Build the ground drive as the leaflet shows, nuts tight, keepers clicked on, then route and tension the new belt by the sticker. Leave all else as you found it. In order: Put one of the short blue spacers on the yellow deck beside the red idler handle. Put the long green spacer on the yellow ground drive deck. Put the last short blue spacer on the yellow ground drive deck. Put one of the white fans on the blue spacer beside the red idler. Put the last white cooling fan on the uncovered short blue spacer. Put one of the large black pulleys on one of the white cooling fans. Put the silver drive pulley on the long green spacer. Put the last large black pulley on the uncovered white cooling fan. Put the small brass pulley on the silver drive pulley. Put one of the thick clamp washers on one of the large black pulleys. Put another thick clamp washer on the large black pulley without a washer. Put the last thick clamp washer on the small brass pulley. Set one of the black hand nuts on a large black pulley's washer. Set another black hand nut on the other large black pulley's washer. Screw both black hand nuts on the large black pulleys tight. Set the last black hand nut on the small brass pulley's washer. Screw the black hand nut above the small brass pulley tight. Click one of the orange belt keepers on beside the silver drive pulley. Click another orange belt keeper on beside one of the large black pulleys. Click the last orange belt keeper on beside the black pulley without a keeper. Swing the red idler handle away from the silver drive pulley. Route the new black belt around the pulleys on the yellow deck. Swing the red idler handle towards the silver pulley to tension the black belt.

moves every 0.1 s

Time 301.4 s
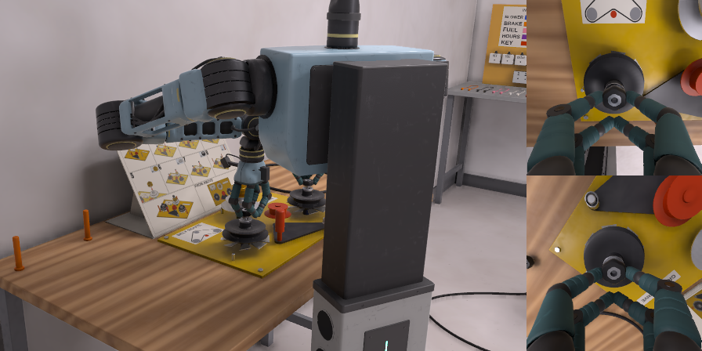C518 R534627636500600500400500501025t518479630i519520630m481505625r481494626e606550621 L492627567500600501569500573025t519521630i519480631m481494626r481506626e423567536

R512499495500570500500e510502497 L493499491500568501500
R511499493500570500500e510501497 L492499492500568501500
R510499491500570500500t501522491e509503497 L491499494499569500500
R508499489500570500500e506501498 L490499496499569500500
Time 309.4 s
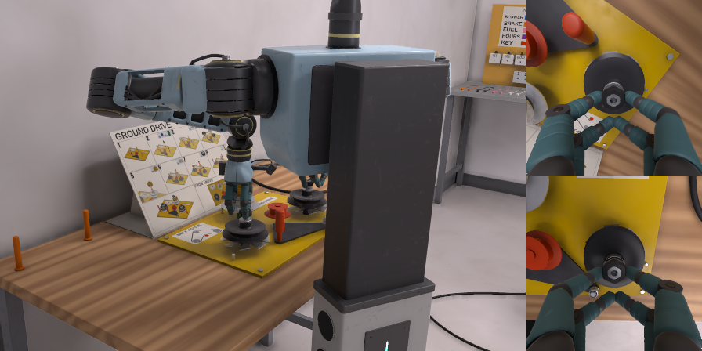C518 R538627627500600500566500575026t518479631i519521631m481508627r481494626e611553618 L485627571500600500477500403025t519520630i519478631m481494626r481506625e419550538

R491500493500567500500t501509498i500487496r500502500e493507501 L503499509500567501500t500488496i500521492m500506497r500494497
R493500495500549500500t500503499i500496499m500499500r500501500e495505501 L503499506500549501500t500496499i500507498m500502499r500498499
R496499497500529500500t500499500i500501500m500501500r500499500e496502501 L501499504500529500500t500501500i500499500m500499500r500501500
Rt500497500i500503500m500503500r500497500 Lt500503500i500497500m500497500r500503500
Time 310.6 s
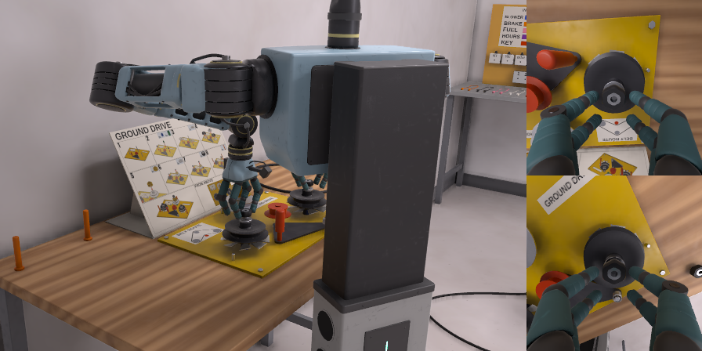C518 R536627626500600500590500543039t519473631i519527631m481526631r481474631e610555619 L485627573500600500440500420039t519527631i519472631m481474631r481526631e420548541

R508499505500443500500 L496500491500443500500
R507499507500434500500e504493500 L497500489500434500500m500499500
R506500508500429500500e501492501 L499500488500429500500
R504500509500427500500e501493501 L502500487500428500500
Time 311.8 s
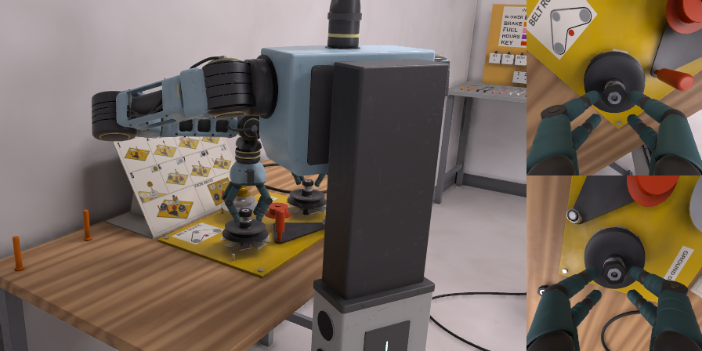C518 R535627635500600500402500519038t519473631i519527631m481526631r481473631e607550620 L490627566500600500596500528038t519527631i519473631m481473631r481527631e421562536

R489499499500428500500e488499503 L510500504501427500500
R489499496500428500500e488497503 L509499506501427500500
R490499494500427500500e488496503 L508500508500427499500
R491499492500427501500e492497502 L505500510500427499500
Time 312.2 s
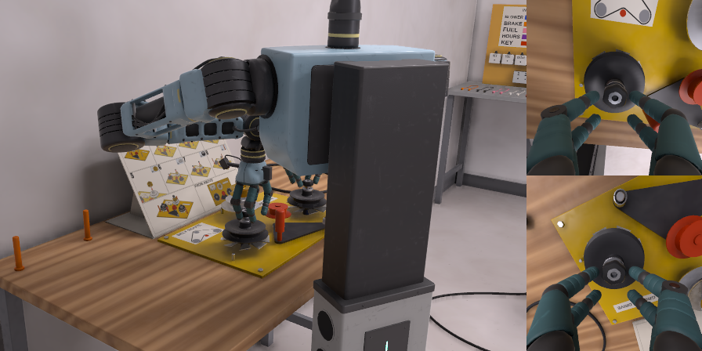C518 R531627634500600500421500438038t519473631i519527631m481526631r481473631e603549621 L493627568500600500541500591038t519527631i519473631m481473631r481527631e424568537

R493500490500427501500e492497502 L503500510500428500500
R495500488500427500500 L500500510500428500500e506513499
R497499488500427500500 L498500510500427500500e505512497
R500499488500428500500 L495499509501427500500
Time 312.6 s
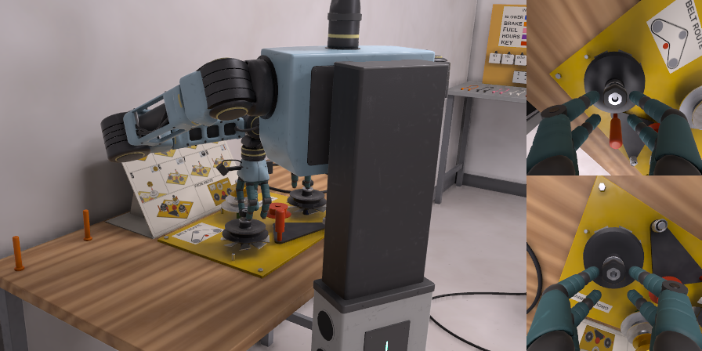C518 R529627631500600500496500400038t519473631i519527631m481526631r481473631e601548622 L493627572500600500457500590038t519527631i519473631m481473631r481527631e426573536

R503500488500428500500 L493500508501427500500
R504500489500432500500t500505500i500495500m500496500r500505500 L492500506500432500500t499496500i500505500m500505500r500495500
R505499491500440500500 L492500504500440500500
R505499493500455500500t500505500i500495500m500496500r500505500 L494500502500455500500t500496500i500505500m500505500
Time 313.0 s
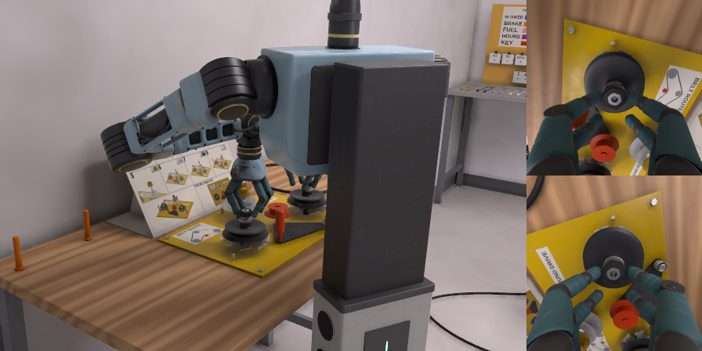C518 R530627627500600500567500426031t519477631i519524631m481524631r481477631e602547622 L491627574500600500406500534031t518524631i519477631m481477631r481523631e427578533

R503499496500474500500t500505500i500495500m500496500r500505500 Lt500496500i500505500m500505500r500496500
Rt500500499i500496500m500496500 L499499500500489500500t500496500r500496500
Rt500508498i500489497m500490498r500510497 Lt500495499i500510497m500510497r500491498
Rt500522491i500468485m500470486r500530485 Lt500480492i500532485m500530486r500471486
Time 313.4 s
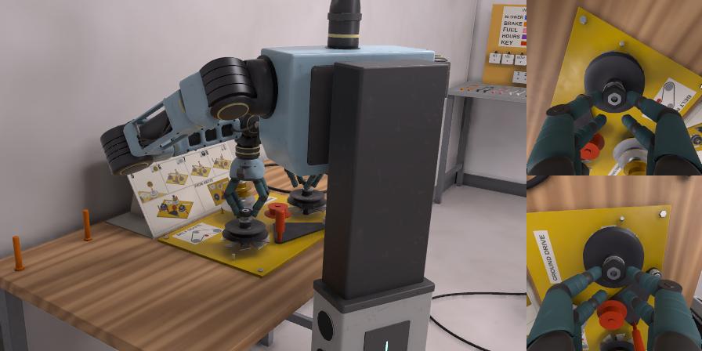C518 R531627627500600500578499437027t519478631i519521631m481516630r481485630e603547621 L490627575500600500402500519027t518522631i519478631m481484630r481516630e427579532

Rt500534481i500454467m500457469r500543468 Lt500468482i500547467m500543469r500457469
R500499499500503500500t500529485i500459474m500470479r500530479 L501500499501503500500t500467482i500547466
R499499501500515500500t500523490i500466481m500484490r500516490e499499500 L503499499501516500500t500472485i500543471m500525481r500475481
R498499503501531501500t500516494i500474488m500492496r500508496 L506499498500531501500t500475488i500541474m500522485r500477485
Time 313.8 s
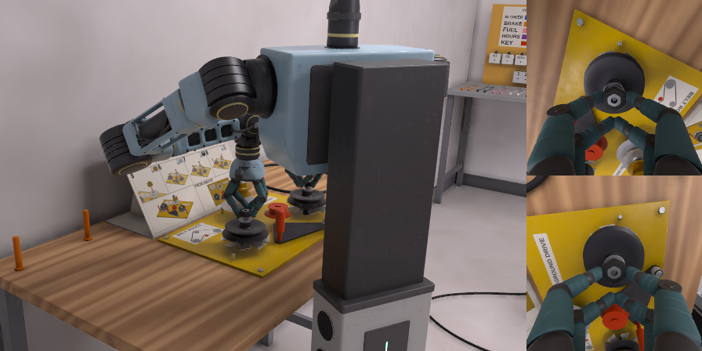C518 R530627627500600499572499430024t519480630i519520631m481506625r481496625e603547622 L490627574500600500404500528024t519520629i519480631m481496625r481505625e427578532

R497499506501548500500t500513496i500479491m500496498r500504498 L508499496500548501500t500476489i500539476m500521486r500479486
R497499508501560500500t500510498i500484494m500500501r500500501e495502501 L509499494500560501500i500539477m500520487r500479487
R498499509500567500500t500511497i500482494m500499500r500501500e496501501 L509499492500567500500t500477490i500538478m500519487r500480487
R500499510500570500500t500514496i500479492m500495498r500505498e497501501 L508499490500570500500i500537478
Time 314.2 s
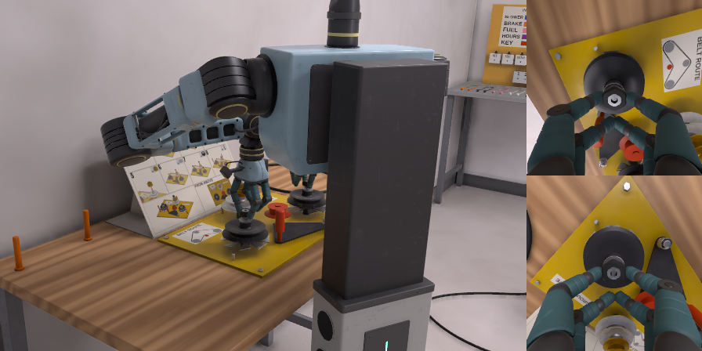C518 R529627630500600500510500400026t518478631i519521631m481508627r481494626e601548622 L493627573500600500445500583024t519520630i519480631m481495625r481506625e426575535

R502499510500570500500t500516494i500477490m500492496r500507496 L506499489500571500500m500519488
R505500510500570500500t500517494i500476489m500491495r500509495 L504499488500571501500i500537479e494484506
R507499508500570500500i500474489m500491495r500509495 L502499487500570501500e494481505
R509499507500571500500t500518493i500473487m500489494r500511494 L499499487500570500500
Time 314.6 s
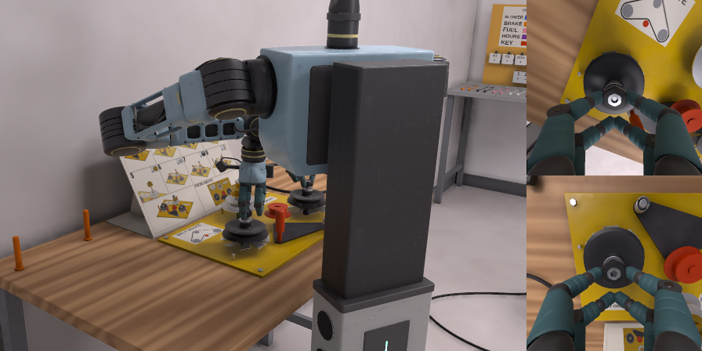C518 R530627634500600500433500426025t518479631i519520631m481507626r481495626e602549622 L493627569500600501525500597024t519521630i519480631m481495625r481506625e425570537

R510499505501571500500m500490494r500510494 L497499488500570500500
R511499503501571500500i500474488m500490495r500510495 L495499489500571500500
R512499501500570500500 L493499490500571500500i500536479r500481488
R512499499500570500500t501518493i500472487m500489494r500510494e508501498 L492499491500570501500
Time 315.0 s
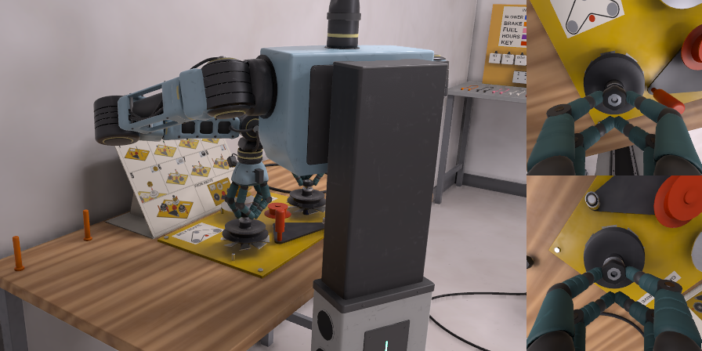C518 R534627635500600500400500500025t518479630i519521631m481506626r481495626e606550621 L491627566500600501589500546024t519521630i519480631m481495625r481506625e422565536

R512499496500570500500 L491499494500570501500
R511499494500570500500 L490499496499570501500
R510499492500570500500 L490499498499571500500
R508499490500571500500 L490499500499571500500e495481499
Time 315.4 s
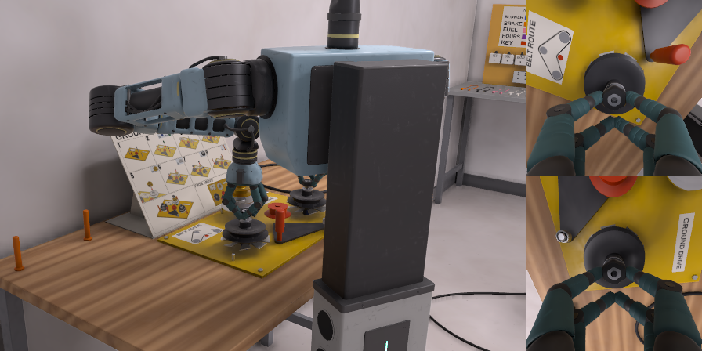C518 R537627634500600500432500574025t519479630i519521631m481506626r481495625e609551619 L488627566500600500594500466024t519520630i519480631m481495625r481506625e420559535

R506499488500571500500 L490499502500571500500e497482500
R504499488500571500500 L491499504500570500500e497483501
R501499487500570500500 L493499506500570500500t499478490i501536479m500518488e499484504
R499499487500570500500 L495499507500570500500
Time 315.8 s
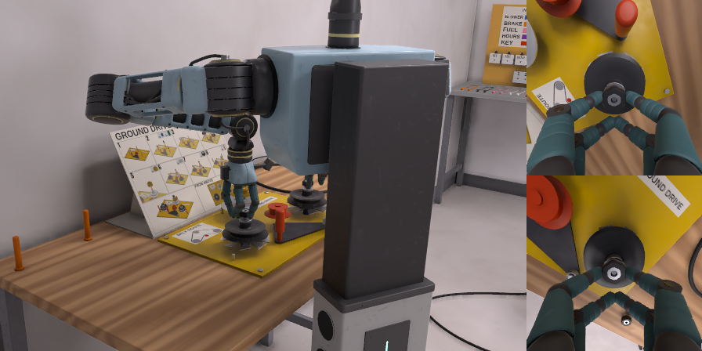C518 R539627631500600500499500600025t519479630i519521631m481506626r481495625e612552618 L485627568500600501547501412024t519520630i519480631m481495625r481506625e419553536

R497499488500570500500i499471486r500511494e498504500 L497499508500571500500
R495499489500570500500e496504501 L499499509500571500500i501538478m500519487
R492499490500571500500e494506501 L501499509500571501500t500477490i501538478r500480487
R492499492500567500500t500514495i500478490m500491495r500508495e494506501 L502499508500567501500t500482493i501530485m500515491r500484491
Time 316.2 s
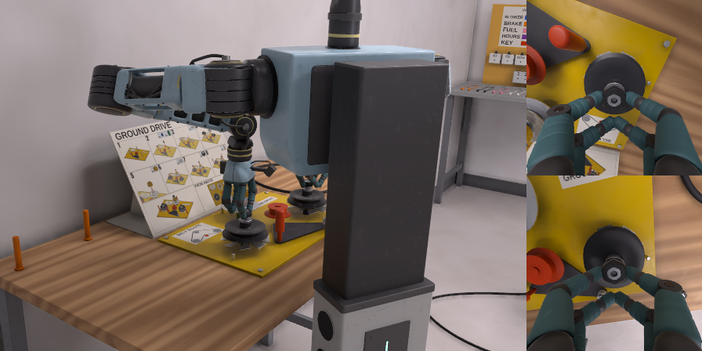C518 R537627627500600500580500560025t519479630i519521631m481506626r481495625e611554618 L485627572500600501456501410024t518520629i519480631m481495625r481506625e420549539

R493499494500549500500t500505499i500492498m500497499r500503499 L502499506500549501500t500494498i500511496m500505497r500494497
R496499497500529500500t500499500i500501500m500501500r500499500 L501499503500528500500t500501500i500499500m500499500r500501500
Rt500497500i500503500m500503500r500497500 L500499501500512500500t500503500i500497500m500497500r500503500
Rt500495500i500505500m500505500r500495500 Lt500505500i500496500m500496500r500505500
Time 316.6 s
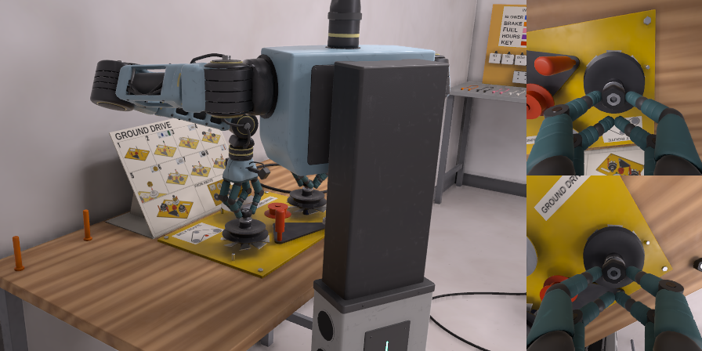C518 R535627626500600500596500530030t519477631i519523631m481508626r481493626e609555619 L486627573500600501429500430029t519522630i519476631m481493626r481508626e421547542

Rt500494500i500506500m500513503r500486503 Lt500507501i500496500m500486503r500513503
Rt500497500i500504500m500515504r500484504 Lt500504501i500496500m500484504r500515504
Ri500501500m500513503r500486504 Lt500501501i500498500m500485504r500514504
Rm500509502r500491502 Lr500509503
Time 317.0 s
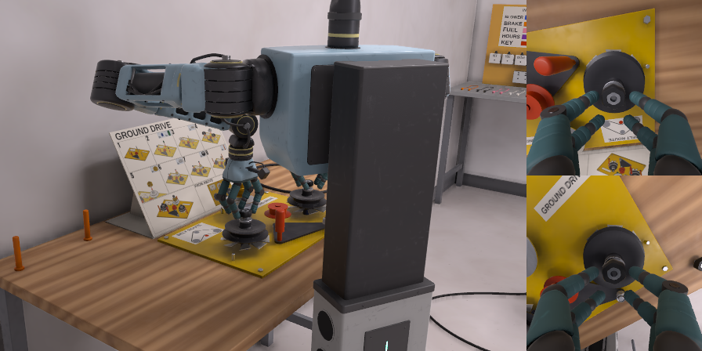C518 R535627626500600500596500529039t519472631i519527631m481523630r481478630e609555619 L486627573500600501428500430039t519527631i519472631m481477630r481523630e421547542

R501500499500492500500r500494501 L500500498500492500500m500494501
R504500500500477500500m500503501r500496501 L498500496500477500500m500497501r500503501
R506499502500458500500 L497500493500459500500m500498501
R508499505500443500500e505492500 L497499490500443500500
